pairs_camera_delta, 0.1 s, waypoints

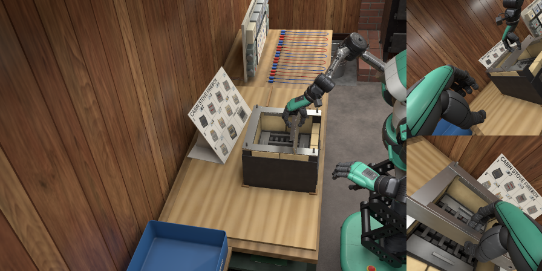R 379 -48 1729, 11 77 62, -97 -7 25, 26, tips 15 27 124, 24 68 125, 7 68 125, -10 40 66, -21 39 60. L 467 143 1363, -28 38 88, 59 79 -15, 42, tips 15 -18 125, 22 -75 126, 4 -75 125, -13 -76 122, -28 -77 109. Base. Camera 1360, -11 -77 -63

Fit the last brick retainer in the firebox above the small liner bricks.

R: position x=+5 y=+2 z=+1 rotation rx=+0.0 ry=-0.1 rz=+0.3 grip=+20 thumb thumb_x=+0 thumb_y=-12 thumb_z=+1 index index_x=+0 index_y=+12 index_z=+0 middle middle_x=-1 middle_y=+14 middle_z=+0 ring ring_x=+0 ring_y=+0 ring_z=+0 little little_x=+0 little_y=+0 little_z=+0 | L: position x=+0 y=+0 z=+0 rotation rx=+0.1 ry=+0.3 rz=-0.3 grip=-1 thumb thumb_x=+0 thumb_y=+1 thumb_z=+0 index index_x=+0 index_y=+0 index_z=+0 middle middle_x=+0 middle_y=+0 middle_z=+0 ring ring_x=+0 ring_y=+0 ring_z=+0 little little_x=+0 little_y=+0 little_z=+0 | base forward=+0 left=+0 turn_left=+0.0
